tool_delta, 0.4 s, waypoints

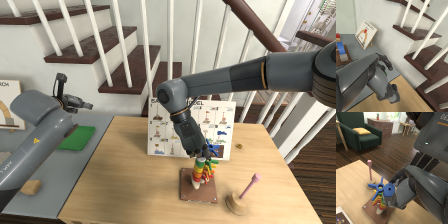R 113 408 295, 35 93 14, 20 8 -98, 23, tips 17 18 124, 26 69 125, 6 45 63, -14 43 57. L -326 339 465, 43 64 64, 88 -11 -47, 26, tips 17 -17 108, 27 -76 110, 6 -44 75, -13 -41 66. Base. Head 3 39. Camera 1423, 0 63 77, 100 0 0

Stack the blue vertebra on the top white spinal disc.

R496499509487503531485t503518497i499484495m500500500r500500500 L500500501499500501501t500500500i500500500m500500500r500500500 B500500500
